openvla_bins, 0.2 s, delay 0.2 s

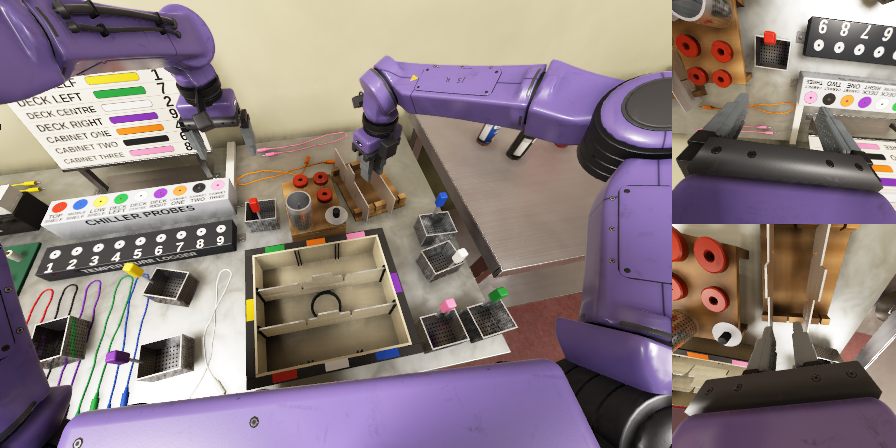R 86 -126 650, 0 55 84, 81 -49 32, 26. L -233 -160 584, 0 54 84, -100 8 -5, 94. Base. Head -6 57. Camera 622, 0 -54 -84

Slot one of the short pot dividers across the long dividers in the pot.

131 121 137 128 133 136 71 128 128 128 128 128 128 255 128 128 128 128 128
